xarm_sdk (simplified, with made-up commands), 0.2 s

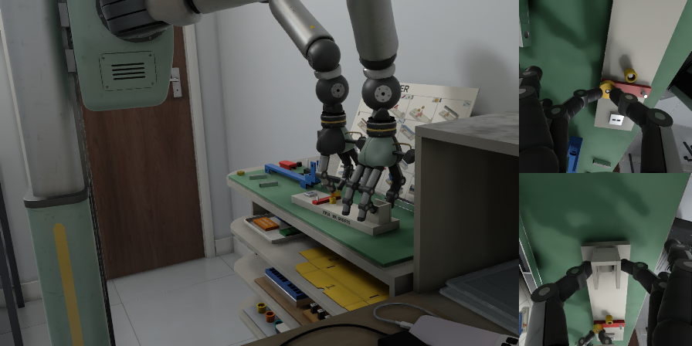R 530 -182 850, 0 0 -100, -95 -30 0, 30, tips 0 -24 144, 23 78 145, 0 24 146, -23 78 145. L 508 4 843, 2 0 -100, -94 -34 -2, 7, tips 0 14 143, 23 -82 143, 0 -11 145, -23 -79 145. Base. Camera 30 -1125 1203, 24 94 -25, 96 -26 -6
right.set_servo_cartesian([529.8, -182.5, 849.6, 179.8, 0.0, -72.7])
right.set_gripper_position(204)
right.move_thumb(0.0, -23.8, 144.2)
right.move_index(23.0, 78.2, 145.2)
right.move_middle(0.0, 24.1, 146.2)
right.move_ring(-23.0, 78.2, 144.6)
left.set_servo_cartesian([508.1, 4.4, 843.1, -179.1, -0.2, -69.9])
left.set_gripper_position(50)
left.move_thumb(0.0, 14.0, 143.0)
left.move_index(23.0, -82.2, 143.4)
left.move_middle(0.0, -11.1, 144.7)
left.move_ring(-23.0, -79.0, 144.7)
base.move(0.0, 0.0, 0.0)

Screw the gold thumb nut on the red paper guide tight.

right.set_servo_cartesian([529.6, -182.1, 849.7, 179.8, 0.0, -72.6])
right.set_gripper_position(102)
right.move_thumb(0.0, -11.8, 140.3)
right.move_index(23.0, 77.8, 145.3)
right.move_middle(0.0, 5.5, 140.2)
right.move_ring(-23.0, 77.8, 144.7)
left.set_servo_cartesian([506.9, 3.0, 839.4, -178.9, -0.6, -69.4])
left.set_gripper_position(28)
left.move_thumb(0.0, 16.0, 142.9)
left.move_index(23.0, -92.2, 137.4)
left.move_middle(0.0, -11.1, 143.7)
left.move_ring(-23.0, -91.0, 137.7)
base.move(-0.1, 0.0, 0.0)
